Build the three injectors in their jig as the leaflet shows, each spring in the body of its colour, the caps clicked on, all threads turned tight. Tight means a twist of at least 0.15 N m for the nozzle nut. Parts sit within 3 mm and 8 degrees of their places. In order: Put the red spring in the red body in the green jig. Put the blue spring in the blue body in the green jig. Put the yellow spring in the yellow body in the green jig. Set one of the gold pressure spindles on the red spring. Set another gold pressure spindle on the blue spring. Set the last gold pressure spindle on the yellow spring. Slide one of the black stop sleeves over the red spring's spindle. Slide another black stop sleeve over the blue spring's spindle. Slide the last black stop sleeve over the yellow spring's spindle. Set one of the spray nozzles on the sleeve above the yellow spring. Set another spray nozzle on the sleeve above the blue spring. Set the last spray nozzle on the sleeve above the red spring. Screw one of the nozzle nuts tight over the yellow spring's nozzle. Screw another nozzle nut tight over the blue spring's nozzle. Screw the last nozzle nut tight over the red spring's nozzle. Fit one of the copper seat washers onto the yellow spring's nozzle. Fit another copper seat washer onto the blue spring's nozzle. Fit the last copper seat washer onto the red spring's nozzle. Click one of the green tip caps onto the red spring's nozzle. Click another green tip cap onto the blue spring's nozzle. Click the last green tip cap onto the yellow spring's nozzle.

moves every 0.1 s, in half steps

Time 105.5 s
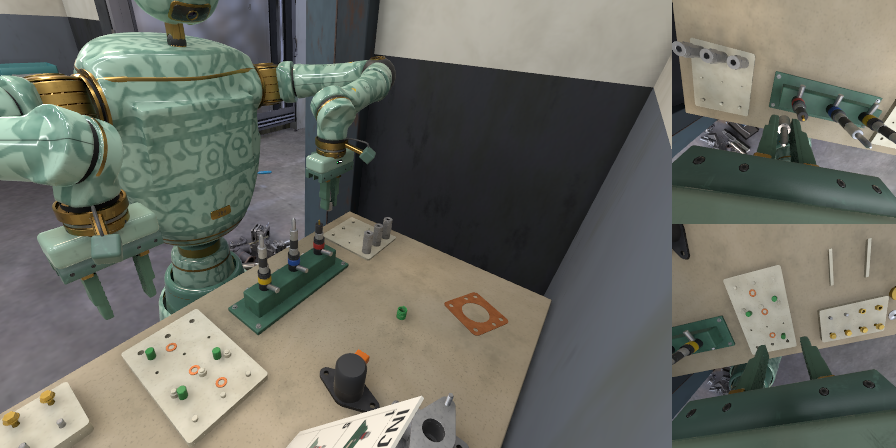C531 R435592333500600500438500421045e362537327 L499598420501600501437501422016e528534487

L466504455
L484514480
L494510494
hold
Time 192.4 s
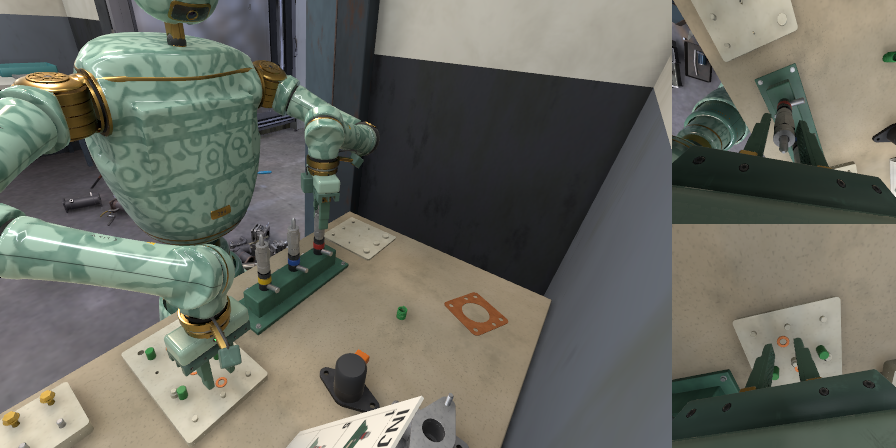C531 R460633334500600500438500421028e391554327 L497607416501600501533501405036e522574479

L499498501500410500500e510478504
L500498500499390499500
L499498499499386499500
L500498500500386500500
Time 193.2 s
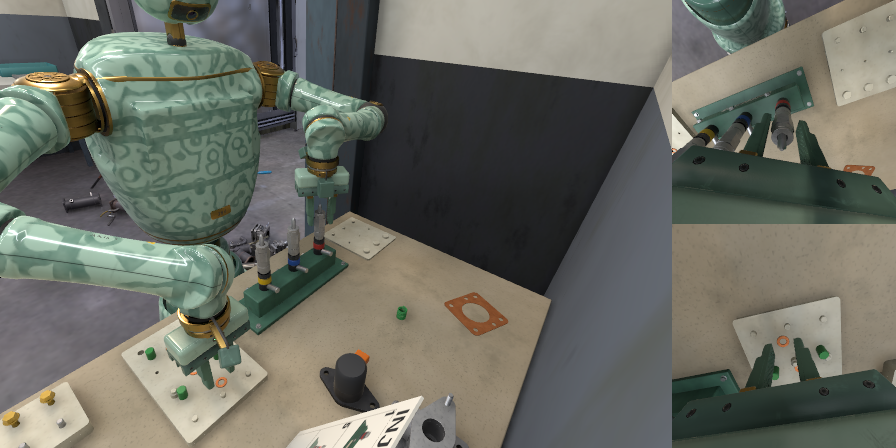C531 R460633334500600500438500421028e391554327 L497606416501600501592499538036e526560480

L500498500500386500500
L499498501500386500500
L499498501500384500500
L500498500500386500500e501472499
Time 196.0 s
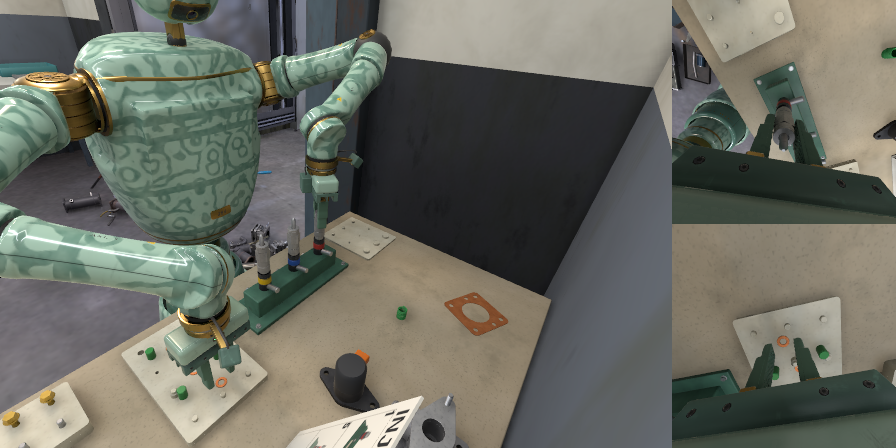C531 R460633334500600500438500421028e391554327 L497606416501600501527500404027e522520475

hold
L499498501500508500500
L499498501500546500500
L499498501500588500504
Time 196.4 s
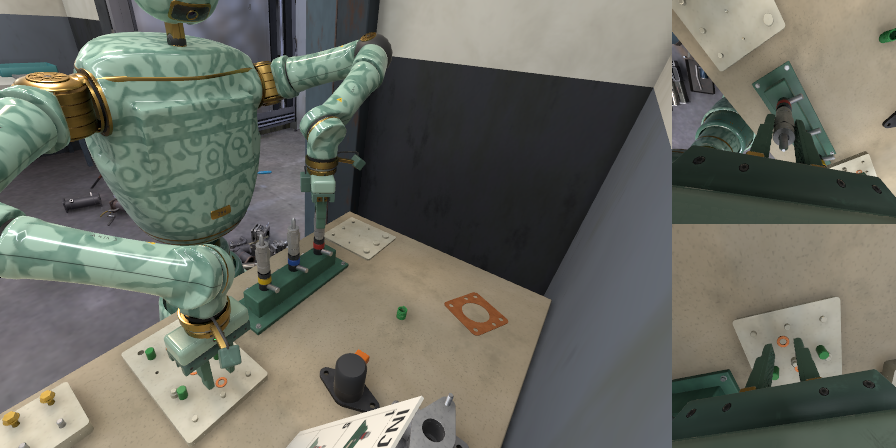C531 R460633334500600500438500421028e391554327 L497606416501600501514501401027e522521475

L499498501500608500500
L499498501500612500500
L500498500500614500500
L500498500500614500500
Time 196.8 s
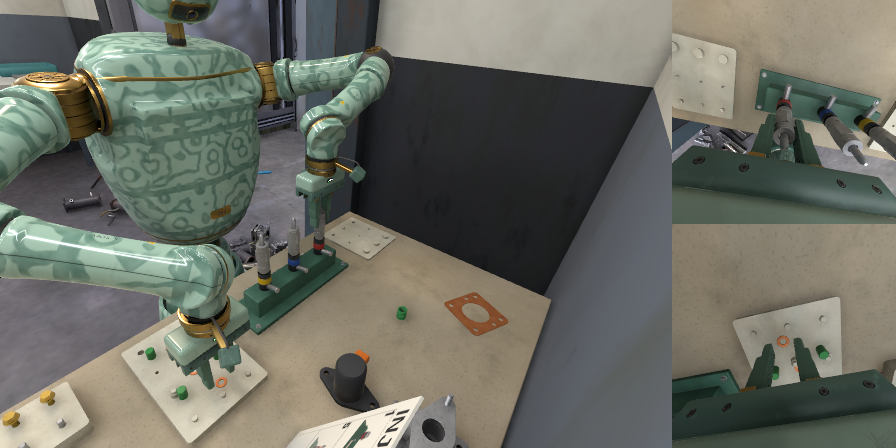C531 R460633334500600500438500421028e391554327 L496607416501600501430501429025e525528477

L501498501500614500505
L501498501500614500500
L501498501500614500500
L501498501500616500500
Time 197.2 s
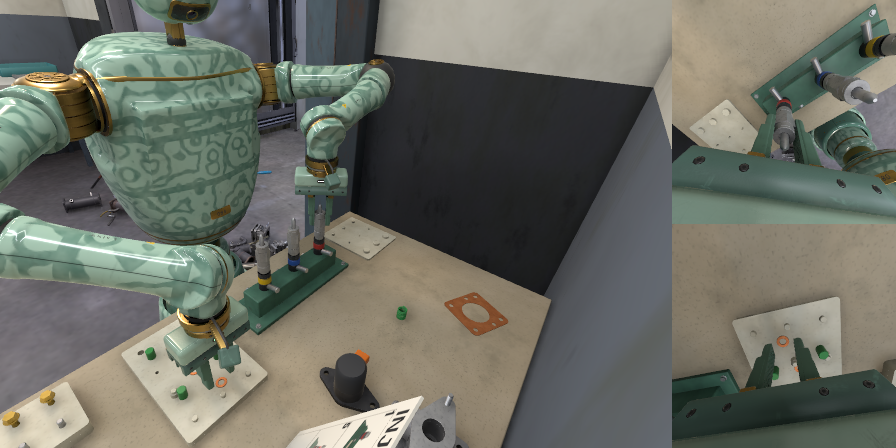C531 R460633334500600500438500421028e391554327 L496607416501600501400501505025e527535479

L501498501500614500500e504540504
L501498501500614500500
L501498501500614500500
L501498501500614500500
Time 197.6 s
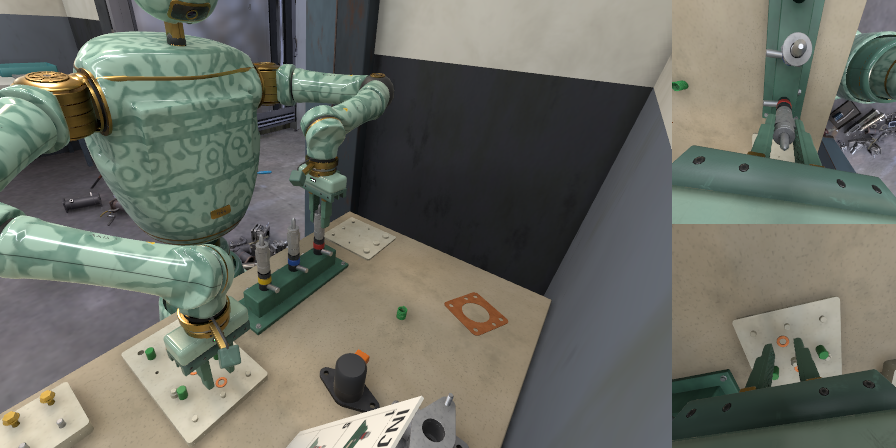C531 R460633334500600500438500421028e391554327 L496607416501600501437500578025e527543480

L501498501500614500500
L501498501500614500500
L501498501500614500500
L500498503500614500500
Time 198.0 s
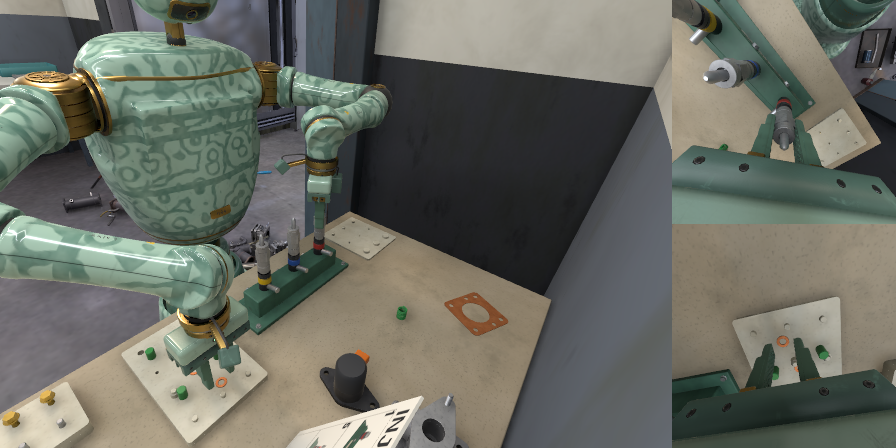C531 R460633334500600500438500421028e391554327 L496607416501600501505499600025e527550480

L500498503500614500500
L500498503500614500500e496538501
L500498503500616500500
L501498504500614500500
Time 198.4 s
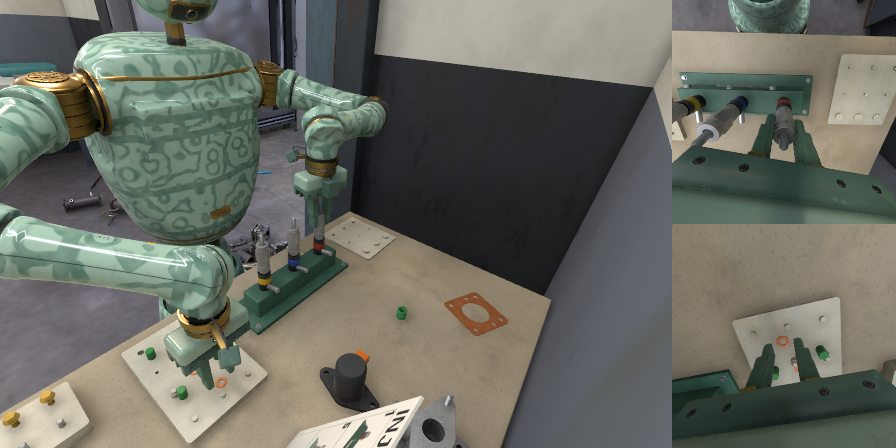C531 R460633334500600500438500421028e391554327 L496607416501600501584499554025e527557480

L501498504500614500500
L501498504500614500500
L501498504500614500500e492536497
L501498504500614500500
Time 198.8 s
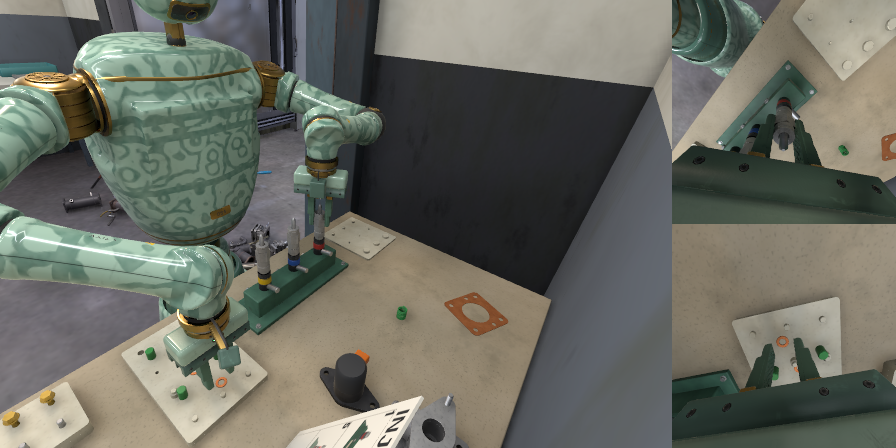C531 R460633334500600500438500421028e391554327 L496607416501600501597499475025e525564480

L501498504500614500500
L501498504500616500500
L501498504500614500500e485536495
L503498506500608500511
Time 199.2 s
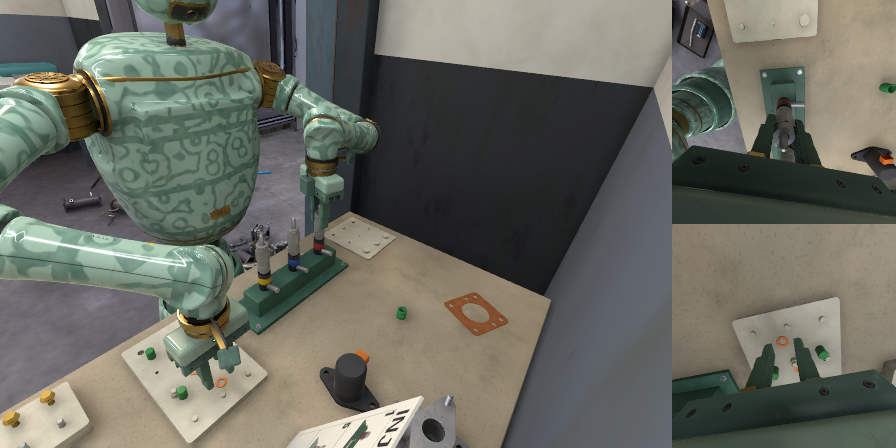C531 R460633334500600500438500421028e391554327 L496607416501600501547500411026e523572479

L504498504500568500500
L500498503501526501500
hold
L497500500500492500500
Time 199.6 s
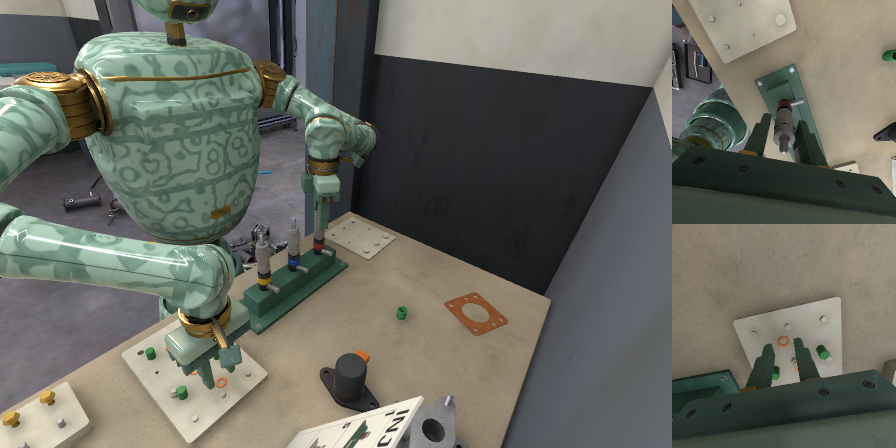C531 R460633334500600500438500421028e391554327 L497606416501600501528501404036e522574479

L497500500500454500500
L499498501500412500500e511476503
L500498500500388500500
L497498500500386500500
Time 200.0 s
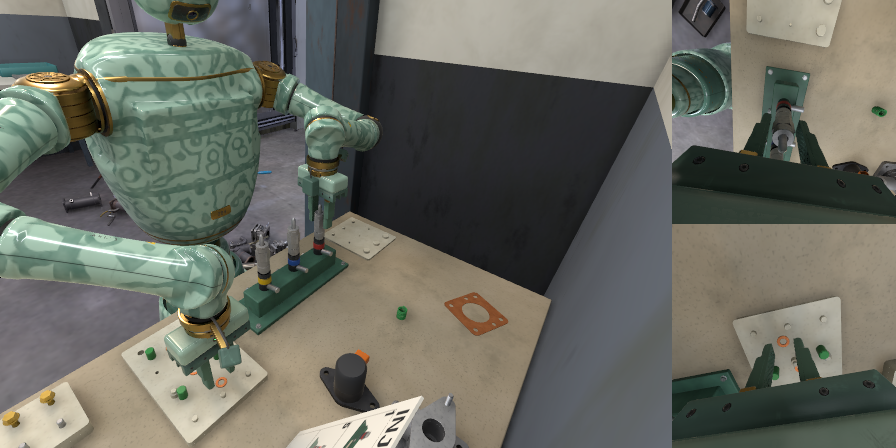C531 R460633334500600500438500421028e391555327 L497607416501600501579500439036e524570480

L499498501500386500500
L499498501499386499500e508468503
L500498500500386500500
L500498500500386500500
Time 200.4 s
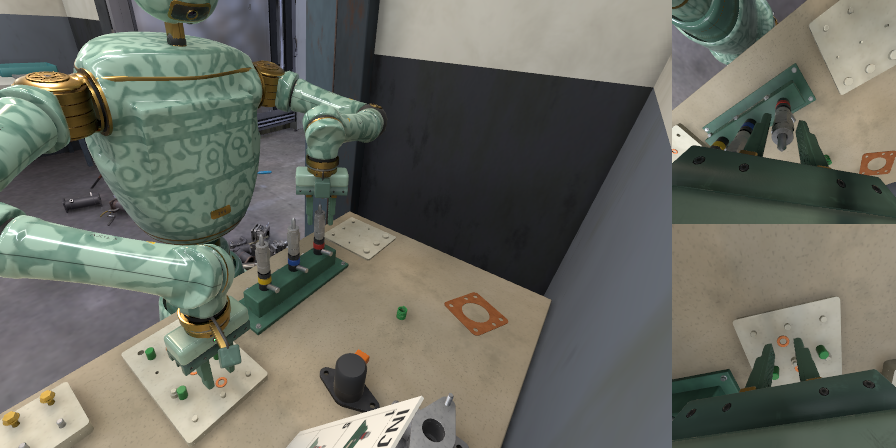C531 R460633334500600500438500421028e391554327 L497607416501600501600499508036e526562480

L500498500500386500500
L499498501500386500500
L499498501500386500500
L497498500500386500500e503472497
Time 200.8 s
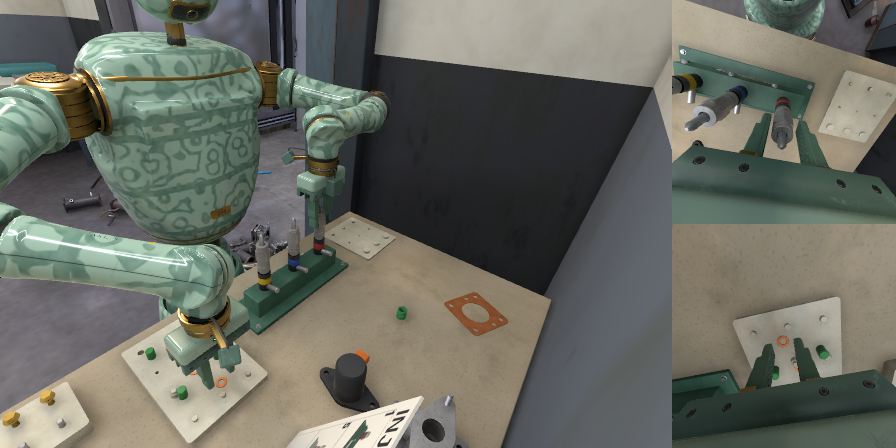C531 R460633334500600500438500421028e391554327 L497606416501600501552499585036e527554481

L499498499500386500500
L500500500500386500500
L500498500500388500500
L499498501500386500500
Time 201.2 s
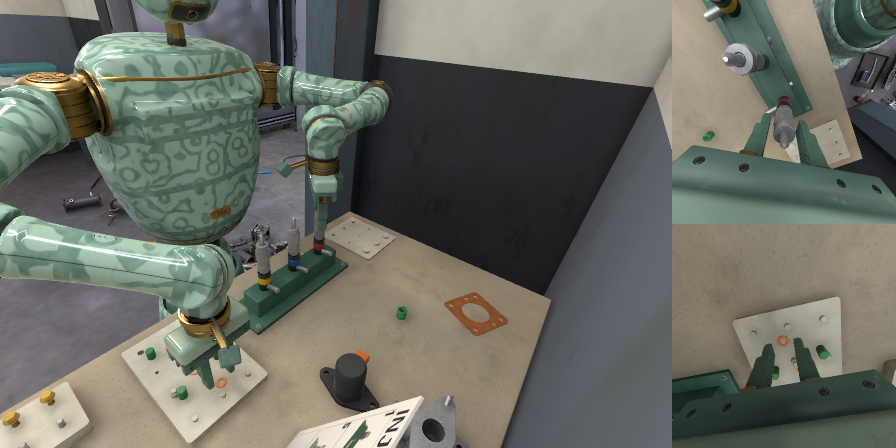C531 R460633334500600500438500421028e391554327 L497606416501600500472500596036e528548480

L499498501500386500500
L499500501500386500500
L499500501500386500500
L499498501500386500500
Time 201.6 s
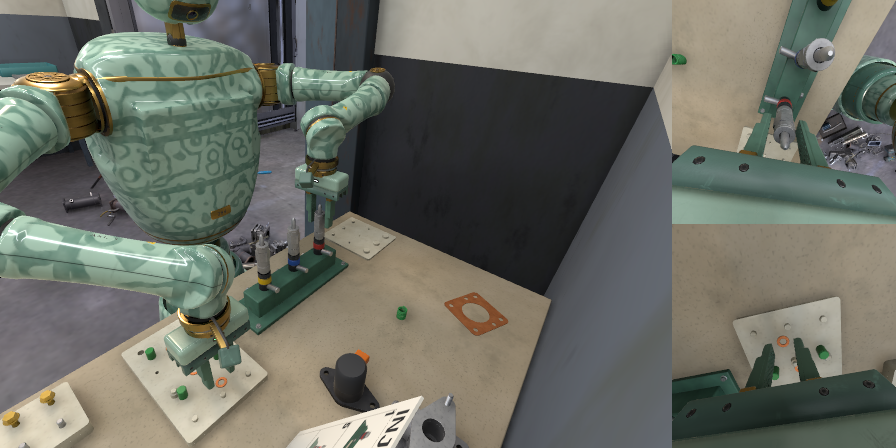C531 R460633334500600500438500421028e391554327 L497607416501600500415501552036e527540480

L499498501500386500500e497476497
L499498499500384500500
L500500500500386500500
L499500501500386500500
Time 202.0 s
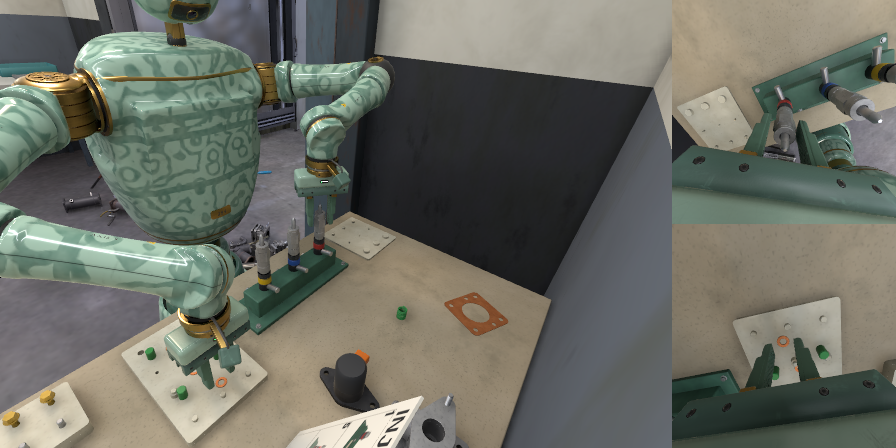C531 R460633334500600500438500421028e391554327 L497607416501600501408502462036e526534478

L499498501500386500500
L499498501499386501500
L500498500499386501500
L499500501500386500500
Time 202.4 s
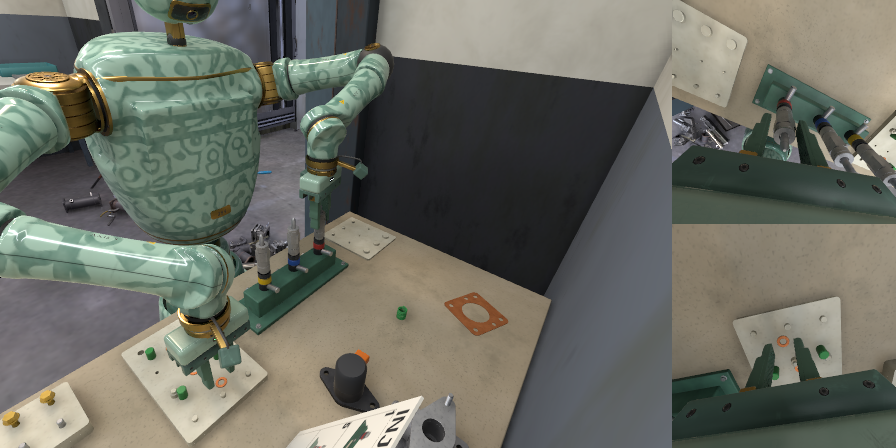C531 R460633334500600500438500421028e391554327 L497606416501600501467501406036e525526477

L499498501500386500500
L499498499500396500500
L500498500500434500500
L499500501500474500500
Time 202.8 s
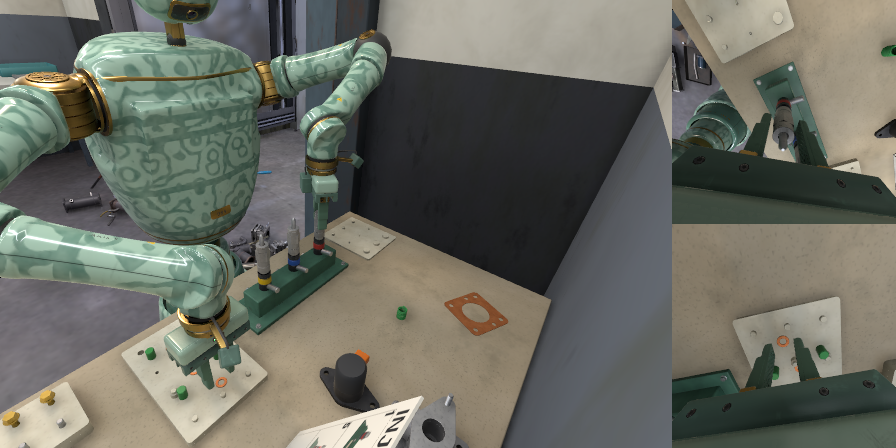C531 R460633334500600500438500421028e391554327 L497606416501600501526501403036e522520475

L499500501
hold
L500498500500502500484
hold
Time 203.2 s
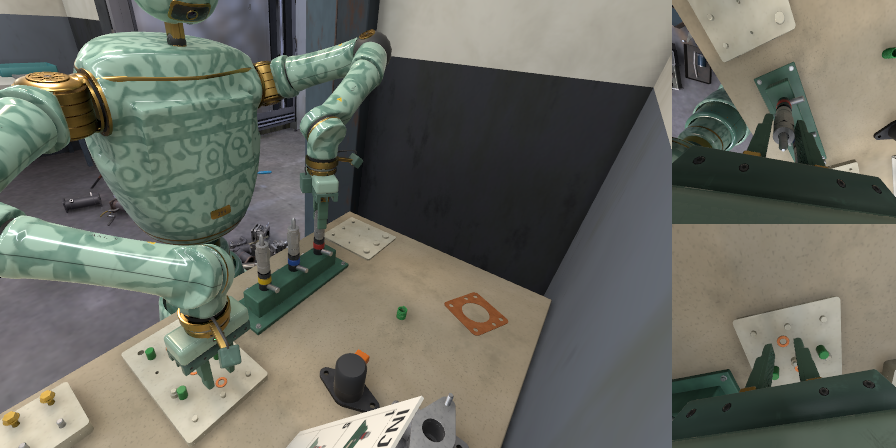C531 R460633334500600500438500421028e391554327 L497606416500600501527501404027e522520475

hold
hold
R500500500 L499500501500508500500
R501508501500502500500 L499500501500546500500
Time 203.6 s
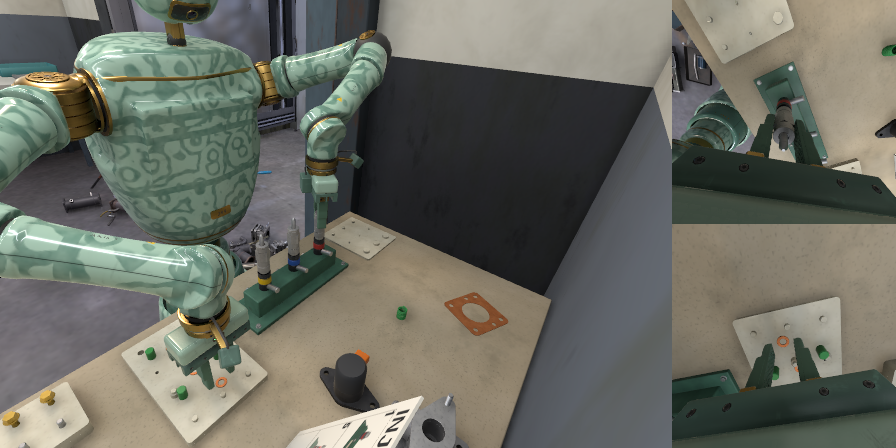C531 R460633334500600500438500421028e391554327 L497606416501600501525501403027e522520475

R500518503 L499500501500588500504
R500522503 L500498500500608500500
R499522501 L500498500500614500500
L499500501500616500505
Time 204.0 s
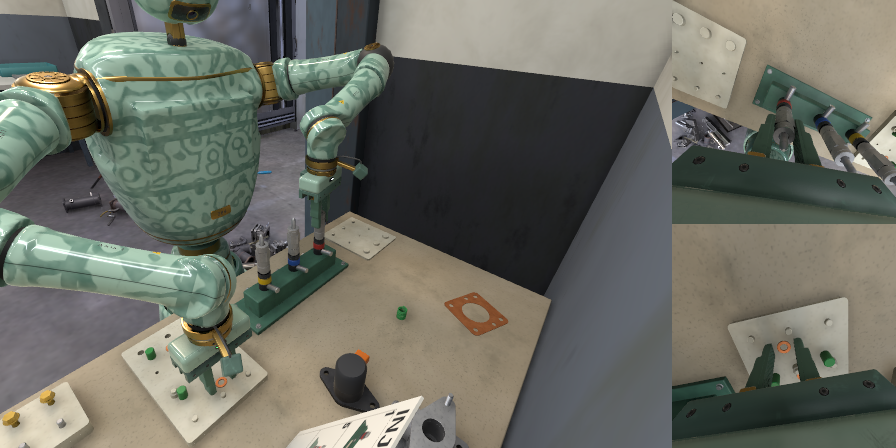C531 R460638334500600500438500422028e392557328 L497606416501600501446501416025e524526477

R499504501500500500486 L499498501500616500500
L500498503500614500500
L500498503500614500500
L500498503500614500500
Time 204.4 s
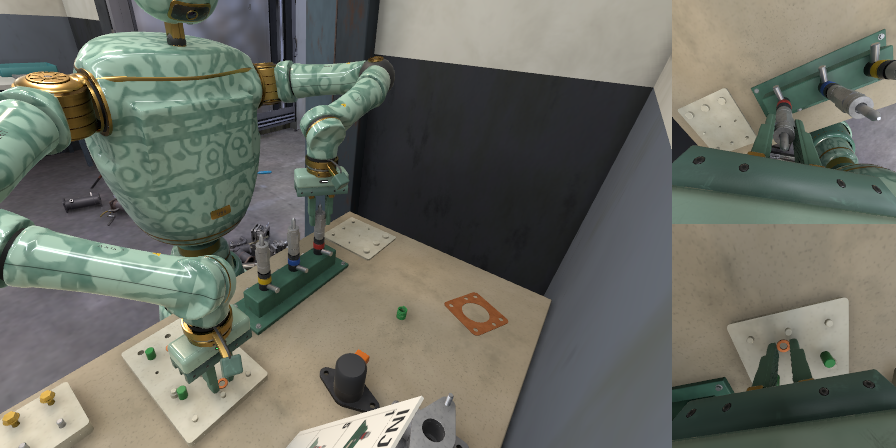C531 R460638334500600500438500422017e392557328 L496607416501600501401501484025e526534478

L500498503500614500500
L500498503500614500500
L501498501500614500500
L501498501500616500500e503538506
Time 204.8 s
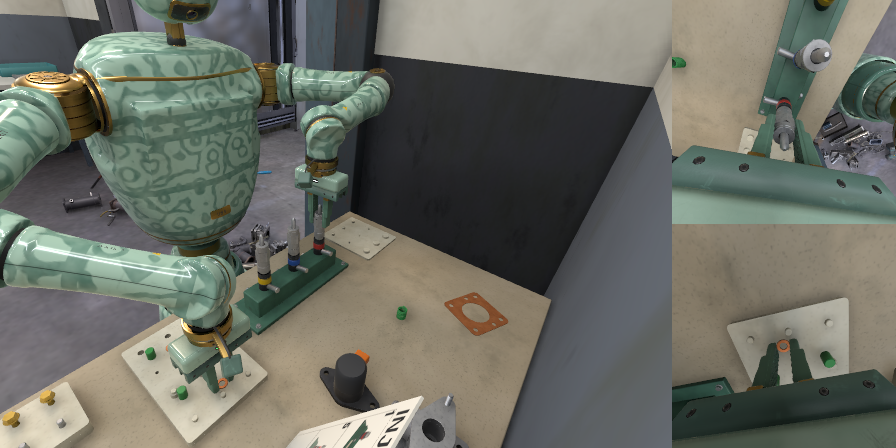C531 R460638334500600500438500422017e392557328 L496607416501600501416500554025e527540479

L501498501500614500500
L501498501500614500500
L503498503500614500500
L503498503500614500500
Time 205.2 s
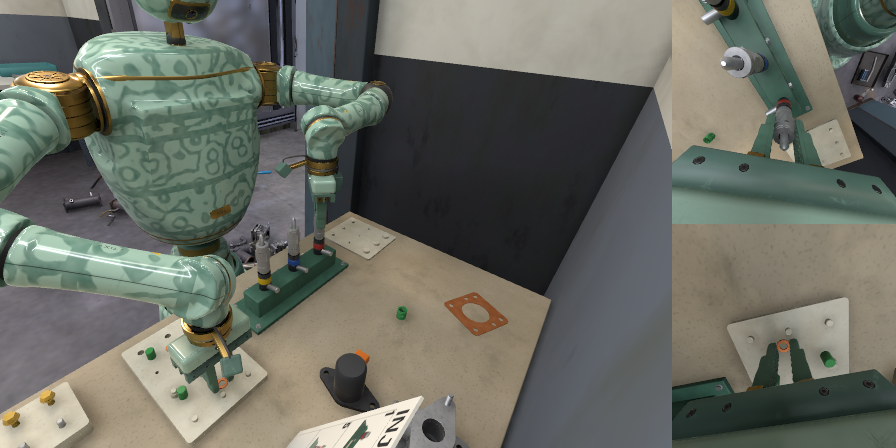C531 R460638334500600500438500422017e392557328 L496607416501600501494499600025e527548480

L503498503500614500500
L503498503500614500500
L503498503500614500500e496538501
L503498503500614500500
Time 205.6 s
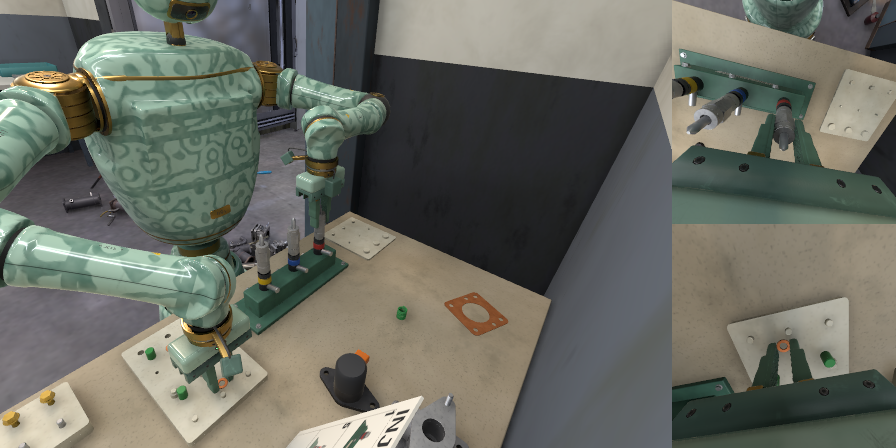C531 R460638334500600500438500422017e392557328 L496607416501600501570499571025e527555480

L503498503500614500500
L503498503500614500500
L503498503500614500500
L503498503500614500500e492536500
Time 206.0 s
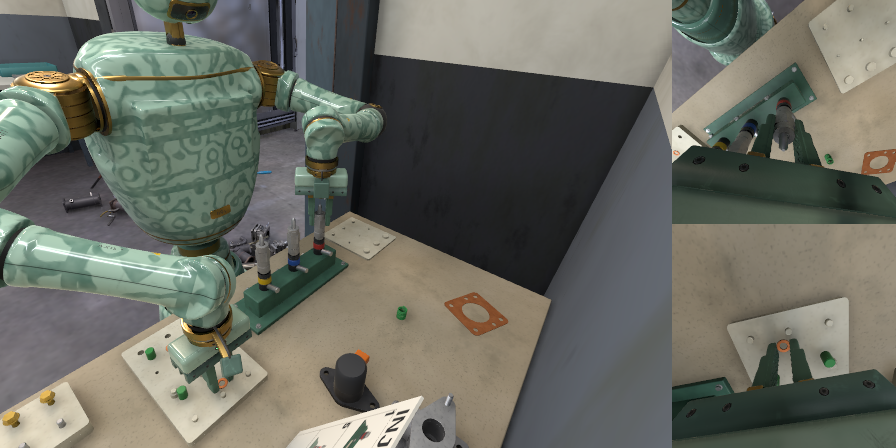C531 R460638334500600500438500422017e392557328 L496607416501600501600499495025e526562480

L503498503500614500500
L503498503500614500500
L503498503500614500500
L503498503500616500500e486538497
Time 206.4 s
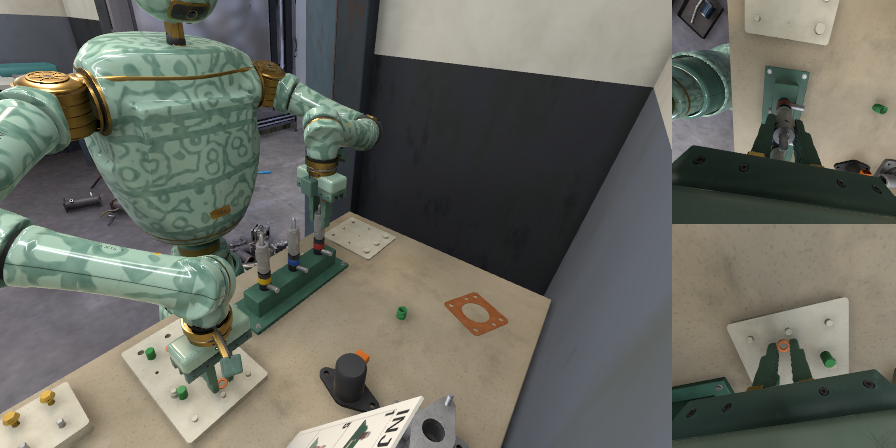C531 R460638334500600500438500422017e392557328 L496607416501600501564500423025e523569480

L501498504500608500511
L501498504499568501500
L500498503500526503500
hold
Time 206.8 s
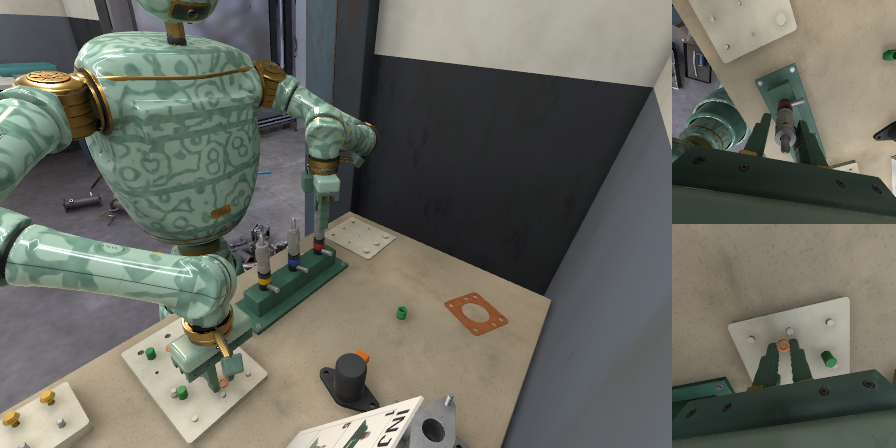C531 R461638335500600500438500422017e392557328 L497606416500600501527500404036e522574480

L499500499501492499500
L497500500501452499500
L497498500500410500500e511474503
L500498500500390500500
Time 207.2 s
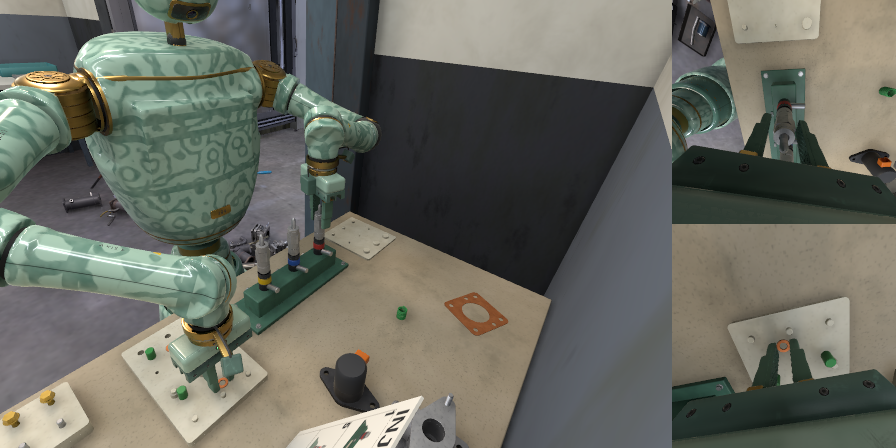C531 R461638335500600500438500422017e392557328 L496607416501600501565500424036e523571480

L500498500500386500500
L500498500500386500500
L499498499499386499500e508470500
L499498499500386500500
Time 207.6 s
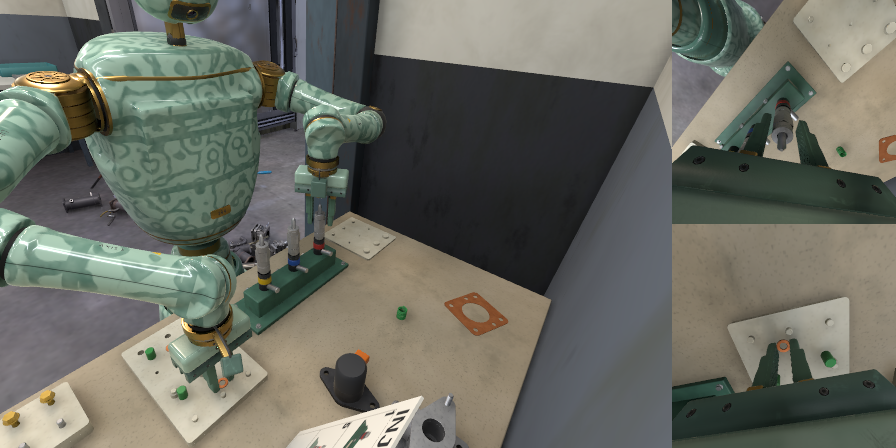C531 R461638335500600500438500422017e392557328 L497606416501600501599499487036e525563480

L499500501500386500500
L500498500500386500500
L499498501500386500500
L500498500500386500500
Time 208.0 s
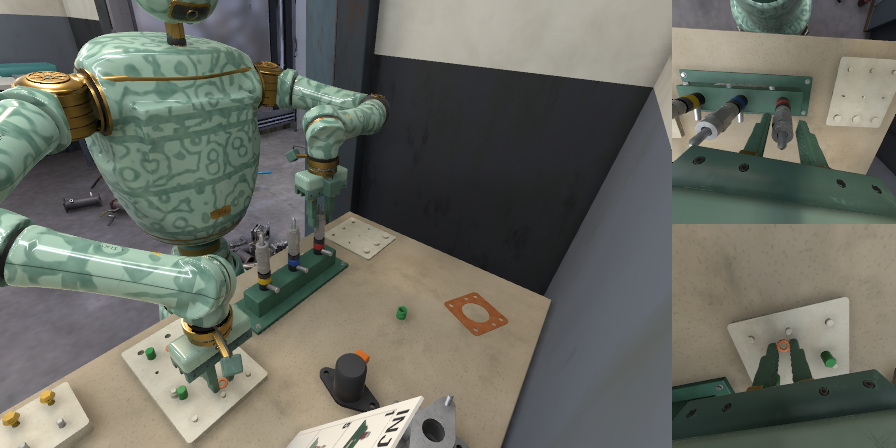C531 R460638334500600500438500422017e392557328 L497606416501600501569499573036e527556481

L500500500500386500500e503474500
L499498499500386500500
L497498500500388500500
L499498501500388500500
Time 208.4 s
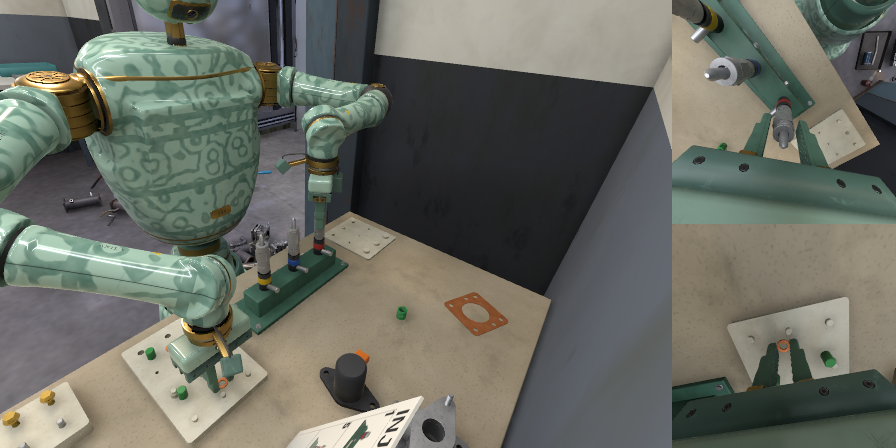C531 R460638334500600500438500422017e392557328 L497606416501600500503500600036e528549480

L499500501500386500500
L500500500500386500500
L499498499500386500500
L500498500500384500500
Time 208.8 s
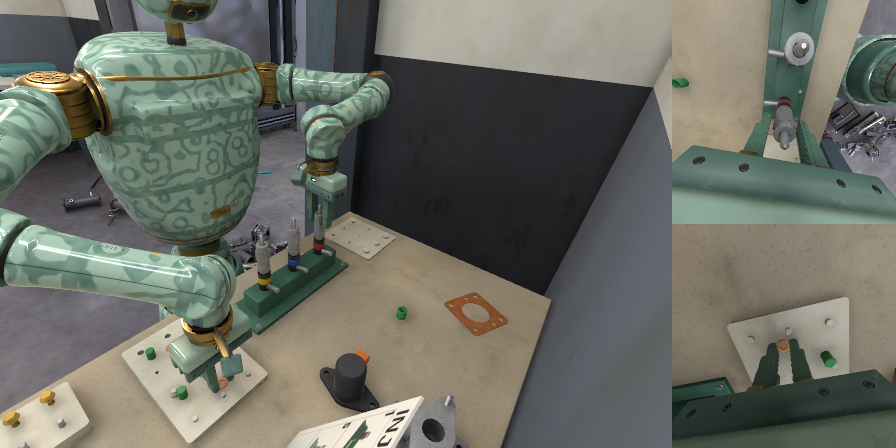C531 R460638334500600500438500422017e392557328 L496606416501600500421501561036e527542480

L500500500500386500500
L499500501500386500500
L499498501500386500500
L499498499500388500500e496474496
